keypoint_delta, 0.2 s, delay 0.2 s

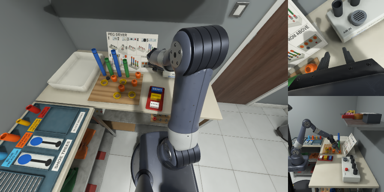R 109 513 594, 23 83 51, 91 0 -41, 44. Base. Head 0 56. Camera 643, 0 83 56, 100 0 0

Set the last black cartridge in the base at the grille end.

R403515473501492509501492511 B500500500
